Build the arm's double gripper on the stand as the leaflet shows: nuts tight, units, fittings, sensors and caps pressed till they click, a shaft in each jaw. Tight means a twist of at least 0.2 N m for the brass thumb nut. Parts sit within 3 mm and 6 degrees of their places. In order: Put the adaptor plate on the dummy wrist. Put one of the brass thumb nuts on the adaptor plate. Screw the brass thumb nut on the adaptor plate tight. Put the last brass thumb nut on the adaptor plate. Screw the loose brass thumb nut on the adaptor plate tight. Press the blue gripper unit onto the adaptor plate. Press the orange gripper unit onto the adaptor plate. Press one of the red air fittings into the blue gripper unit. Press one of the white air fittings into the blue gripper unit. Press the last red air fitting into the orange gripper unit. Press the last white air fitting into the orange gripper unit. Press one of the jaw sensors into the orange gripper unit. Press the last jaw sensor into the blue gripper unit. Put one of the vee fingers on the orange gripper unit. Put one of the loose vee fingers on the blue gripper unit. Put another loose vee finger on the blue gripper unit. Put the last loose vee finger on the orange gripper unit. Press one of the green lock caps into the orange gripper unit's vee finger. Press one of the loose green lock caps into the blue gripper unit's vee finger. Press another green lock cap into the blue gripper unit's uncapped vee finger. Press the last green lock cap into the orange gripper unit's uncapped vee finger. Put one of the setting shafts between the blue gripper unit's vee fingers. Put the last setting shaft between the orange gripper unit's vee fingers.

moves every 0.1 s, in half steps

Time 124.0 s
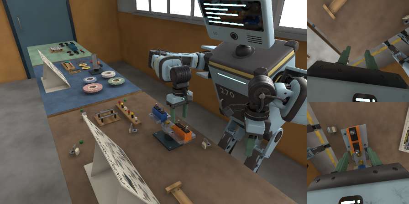C529 R521636461499600500416499445056e499588532 L574625389499600500532500595044e647588370

R436468577502490499500
R435480582502490499500
R433488582500490500500
R433494582500490500500
R433498582500490500500
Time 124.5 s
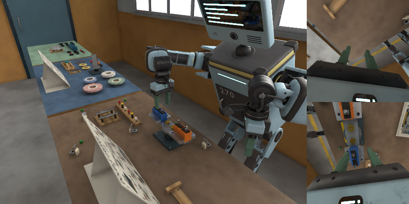C529 R503632483499600499422499437056e495588557 L574625389499600500532500595044e647588370

R433500582502490499500
R431504583502490499500e507506581
R431506583501490502500
R433508582501490502500
R435512582502490499500
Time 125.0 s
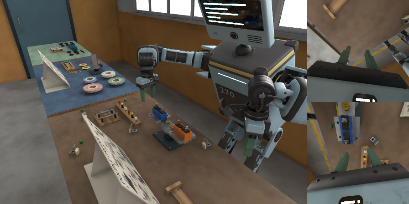C529 R484634506499600500429499430056e497591579 L574625389499600500532500595044e647587371

R433512580500490500500
R433512580500490500500
R433514582500490500500
R433518582500490500500e518508545
R435520580501490502500e516506537
